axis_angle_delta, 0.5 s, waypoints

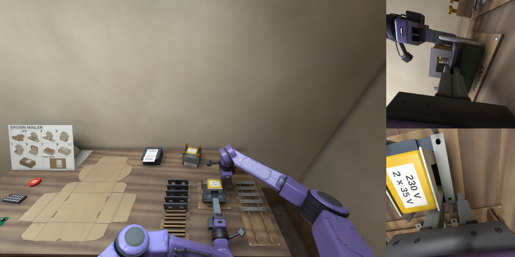R 551 -250 911, 0 0 -100, 99 -17 0, 29. L 456 -179 903, 98 -17 -2, -2 1 -100, 6. Base. Camera 138 -15 1565, 82 -13 -56, -16 -99 0

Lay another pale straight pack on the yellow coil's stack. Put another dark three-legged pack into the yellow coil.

right position: 0.0 0.1 -0.1; rotation: 0.61 -0.77 -0.21 0.1; gripper: 2.7
left position: 0.2 0.0 0.0; rotation: 0.41 -0.91 0.04 0.2; gripper: 1.6
base: 0.0 0.0 0.0
